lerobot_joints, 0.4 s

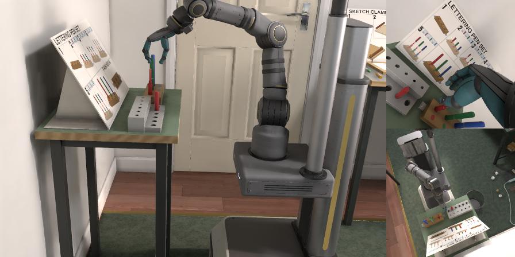R joints 97 21 125 88 -40 68 29, 469 38 168, 8 -5 -100, 100 -4 8, 24, tips 12 21 104, 18 58 106, 3 58 106. Torso joints 266. Base. Camera 371 1404 472, -2 -93 -37, -100 1 4
{"j1.pos": 96.9, "j2.pos": 21.3, "j3.pos": 124.9, "j4.pos": 88.2, "j5.pos": -39.6, "j6.pos": 67.9, "j7.pos": 29.2, "grip.pos": 29, "thumb_x.pos": 12.1, "thumb_y.pos": 21.3, "thumb_z.pos": 104.3, "index_x.pos": 17.8, "index_y.pos": 57.6, "index_z.pos": 105.6, "middle_x.pos": 3.4, "middle_y.pos": 57.5, "middle_z.pos": 105.5, "t1.pos": 266.3, "forward.pos": 0.0, "left.pos": 0.0, "turn_left.pos": 0.0}

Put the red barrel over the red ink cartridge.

{"j1.pos": 85.4, "j2.pos": 25.6, "j3.pos": 117.9, "j4.pos": 87.4, "j5.pos": -32.8, "j6.pos": 67.3, "j7.pos": 13.7, "grip.pos": 29, "thumb_x.pos": 12.3, "thumb_y.pos": 21.4, "thumb_z.pos": 104.3, "index_x.pos": 17.8, "index_y.pos": 57.6, "index_z.pos": 104.8, "middle_x.pos": 3.4, "middle_y.pos": 58.2, "middle_z.pos": 105.4, "t1.pos": 266.3, "forward.pos": 0.0, "left.pos": 0.0, "turn_left.pos": 0.0}
